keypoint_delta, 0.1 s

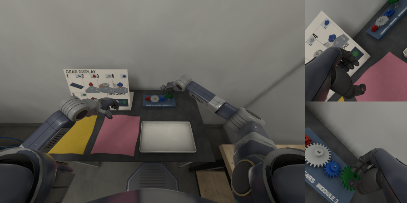R 126 575 509, 0 100 0, -21 0 98, 14, tips 16 32 124, 22 60 126, 4 61 125, -13 54 121, -28 56 109. L -221 497 300, 1 100 1, -25 1 -97, 46, tips 15 -16 124, 21 -77 126, 4 -77 125, -12 -78 122, -28 -80 109. Base. Head 0 53. Camera 668, 0 80 60, 100 0 0

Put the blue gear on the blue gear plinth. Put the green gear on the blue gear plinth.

R500500500497499513503499487t502516495i499489496m500495498l500500500 L491498494498499494499500503t500500500i500500500m500500500r500500500l500500500 B500500500
